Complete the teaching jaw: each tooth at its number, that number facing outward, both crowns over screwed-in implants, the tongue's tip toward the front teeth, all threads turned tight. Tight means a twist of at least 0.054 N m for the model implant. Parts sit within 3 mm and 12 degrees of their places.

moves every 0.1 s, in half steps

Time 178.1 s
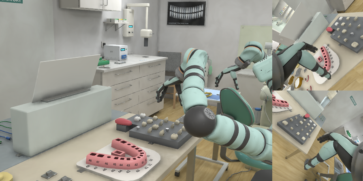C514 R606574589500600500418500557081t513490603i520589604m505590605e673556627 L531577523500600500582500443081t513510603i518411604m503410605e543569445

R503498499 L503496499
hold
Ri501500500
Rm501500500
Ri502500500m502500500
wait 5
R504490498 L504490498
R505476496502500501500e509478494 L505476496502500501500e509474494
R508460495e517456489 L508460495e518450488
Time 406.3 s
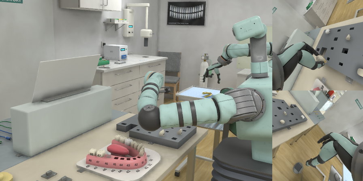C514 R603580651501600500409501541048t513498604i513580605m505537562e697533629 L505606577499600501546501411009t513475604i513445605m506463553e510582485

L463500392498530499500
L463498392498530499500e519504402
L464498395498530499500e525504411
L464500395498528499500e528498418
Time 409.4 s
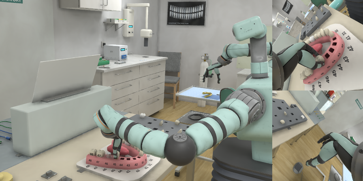C514 R603580651501600500409501541048t513498604i513580605m505537562e697533629 L479626505497600501477500403009t513475604i513445605m506463553e529589438

L503508499t502489497i501510497m500500499
Lt500496499i500503499m500500499
L501496498t500501500i500499500m500500501
Lt500502500i500499500m500500501
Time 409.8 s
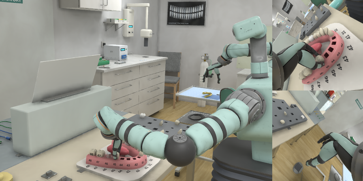C514 R603580651501600500409501541048t513498604i513580605m505537562e697533629 L479627505497600501477500403011t513477604i513443605m506463553e529589438

Lt500502500i500499500
L503496499t500502500i500498500
Lt500504500i500496500
Lt500503500i500497500
L503486499t500505500i500496500m500501503
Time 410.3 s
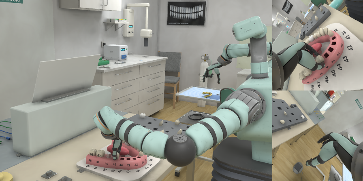C514 R603580651501600500409501541048t513498604i513580605m505537562e697533629 L479627505497600501477500403017t513480604i513439605m506463554e529589438

L503464499t500504500m500501506
L504446512500496500500t500505500i500496500m500501506
L508438539501486498500t500506500i500496500m500500505
L514444566503478495500m500500503
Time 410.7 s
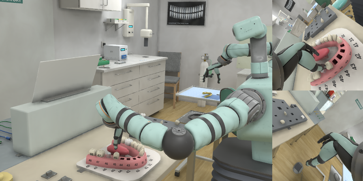C514 R603580651501600500409501541048t513498604i513580605m505537562e697533629 L480615511498600501484500401024t512486604i513435605m506464560e527584439

L520462587504472493500i500498500m500500502
L522478598504470493500
L523490604504470493500m500500501
L523496604504470493500
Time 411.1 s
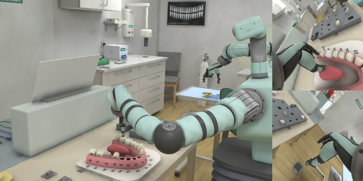C514 R603580651502600500409501541048t513498604i513580605m505537562e697533629 L484612532503600503507502400027t512488604i513434605m506464562e521584447

L523496604505470496500
L523496604505468496500
L524496606506468494500e473518573
L524498606506470494500e476520580
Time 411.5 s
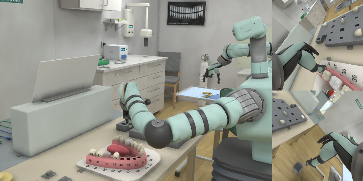C514 R603580651502600500409501541048t513498604i513580605m505537562e697533629 L489612556507600506530504405027t512488604i513434605m506464562e515586461

L523498604505470496500e480514585
L523498604503468495500
L523498604506468494500
L524498602505470496500
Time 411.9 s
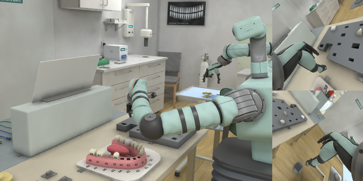C514 R603580651501600500409501541048t513498604i513580605m505537562e697533629 L494612579509599511552504415027t512488604i513434605m506464562e511588480

L524498602505470496500
L523498604505468496500
L523498604503468495500
L523498604503468495500
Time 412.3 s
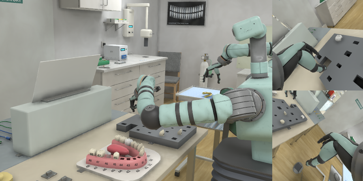C514 R603580651502600500409501541048t513498604i513580605m505537562e697533629 L499612602511598515571503429027t512488604i513434605m506464562e513587503

L524498602505468496500
L524498602505470496500
L522502601505470496500
L522508594505470496500
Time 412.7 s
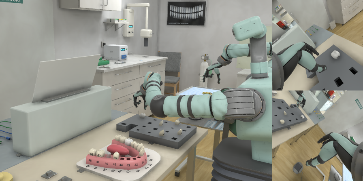C514 R603580651501600500409501541048t513498604i513580605m505537562e697533629 L503612625512597520585501447027t512488604i513434605m506464562e522583527

L521518581505472496500
L515528560504478498500
L510534535503486499500
L506528513502492501500
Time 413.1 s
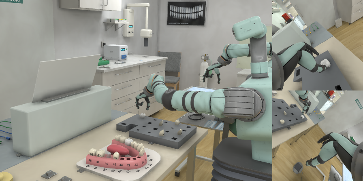C514 R603580651501600500409501541048t513498604i513580605m505537562e697533629 L506619637511597523592499460027t512488604i513434605m506464562e535580543

L502514501
hold
hold
hold
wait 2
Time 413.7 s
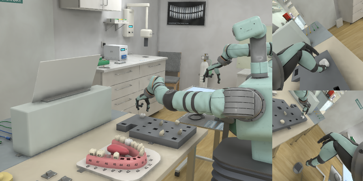C514 R603580651501600500409501541048t513498604i513580605m505537562e697533629 L506620638510597523592500461027t512488604i513434605m506464562e536581544

L500496493
hold
hold
hold
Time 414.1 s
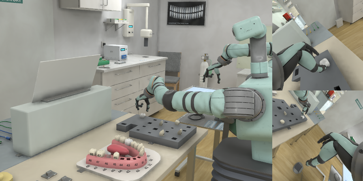C514 R603580651501600500409501541048t513498604i513580605m505537562e697533629 L506620637510597523592500461027t512488604i513434605m506464562e536581543

L502512497
L502526497500502500500
L502528497
L501524496502502501500t500497500i500503500
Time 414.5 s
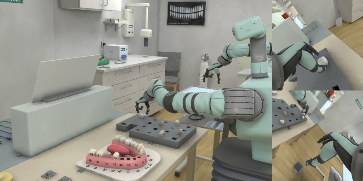C514 R603580651501600500409501541048t513498604i513580605m505537562e697533629 L506625637510597523592500460027t512488604i513434605m506464562e537583543

L501520496t500491500i500508500
L502514497t500498500i500501500
L502506497t501492499i501506499m500500499
L502500497t500498500i500503500m500499500
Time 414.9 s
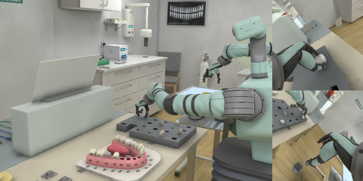C514 R603580651501600500409501541048t513498604i513580605m505537562e697533629 L506629637510597524591500459020t513483604i513438605m506464562e537585543

Lt500496500
Lt500501500i500499500m500500501
Lt500494499i500505499m500500499
Lt501488497i501512497m500500497
L502494497t502483496i502516496m500500497
L502474497t501485496m500500497
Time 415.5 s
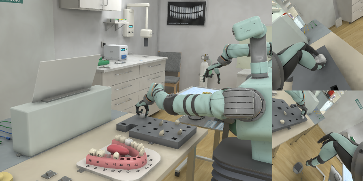C514 R603580651501600500409501541048t513498604i513580605m505537562e697533629 L506629637510597524591500459014t513479604i513442605m506463560e537585543

L500450493501502498500t501483496i502516496m500500497
L498428484501506498500
L494418472500512500500m500500497
L486430445500520500500e444486444
